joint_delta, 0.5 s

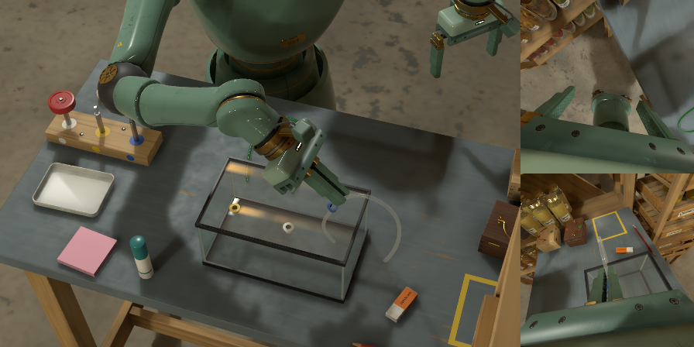R joints 93 40 -54 81 100 -76 15, 736 -199 156, 59 49 -64, 64 -77 0, 5. L joints 117 36 -83 97 144 -126 108, 547 163 124, 0 0 -100, 0 -100 0, 110. Torso joints 167. Camera 1459 -608 1245, -59 23 -78, 42 90 -6

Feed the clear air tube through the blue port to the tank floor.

R490506501507497506497495
